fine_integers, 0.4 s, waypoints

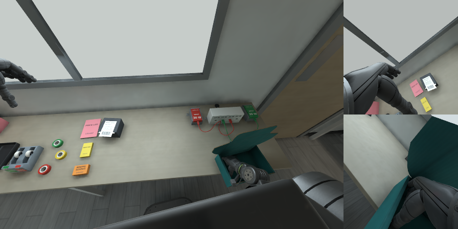R 265 -344 47, -1 0 -100, 100 7 -1, 61, tips 13 -11 103, 13 89 104, 5 36 62, -8 34 55, -18 33 50. L 466 326 540, 0 0 -100, -100 0 0, 81, tips 13 10 103, 18 -89 104, 3 -90 105, -11 -90 102, -24 -88 86. Base. Head -12 52. Camera 125 -14 773, 60 -13 -79, -21 -98 0
26506,-34446,4742,-21346,-23009,93,6052,1290,-1054,10321,1251,8895,10380,525,3620,6240,-796,3382,5524,-1771,3303,4983,46610,32617,53982,22200,-22197,-10,8060,1267,1036,10330,1772,-8905,10425,336,-8955,10524,-1053,-9011,10210,-2366,-8789,8573,0,0,0,-2077,9084

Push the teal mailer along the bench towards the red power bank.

29961,-28287,4741,-22009,-22403,36,5993,1277,-989,10353,1293,8824,10352,525,3621,6250,-806,3411,5450,-1752,3304,4935,46610,32565,53979,22195,-22194,-21,8060,1267,1036,10330,1772,-8905,10425,336,-8955,10525,-1053,-9011,10210,-2366,-8789,8573,-1,2,0,-2101,9087
